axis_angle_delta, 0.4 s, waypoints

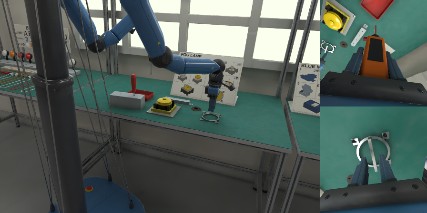R 506 -420 63, 0 1 -100, -96 -29 0, 28. L 529 23 310, 20 -19 -96, 71 70 1, 46. Base. Camera -590 -914 567, 73 56 -40, 62 -78 3

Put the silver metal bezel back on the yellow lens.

right position: 0.0 0.0 -2.2
left position: 0.0 0.0 0.1; gripper: 3.7
base: 0.0 0.0 0.0
